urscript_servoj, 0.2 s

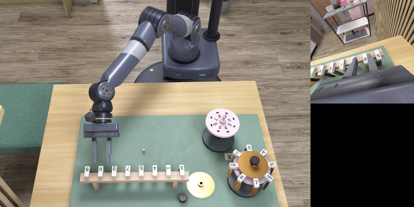R joints 32 56 38 45 41 125, 777 -327 138, 85 1 -52, 1 -100 0, 30. Torso joints 268. Base. Camera 1304 -160 1144, -60 1 -80, 1 100 0
servoj([0.5582, 0.9821, 0.6652, 0.7801, 0.7086, 2.1823])
rq_move(185)
set_torso([0.268])
set_base([0.000, 0.000, 0.0000])

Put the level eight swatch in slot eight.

servoj([0.5620, 1.0089, 0.6344, 0.7784, 0.7085, 2.1857])
set_base([0.000, 0.000, 0.0001])
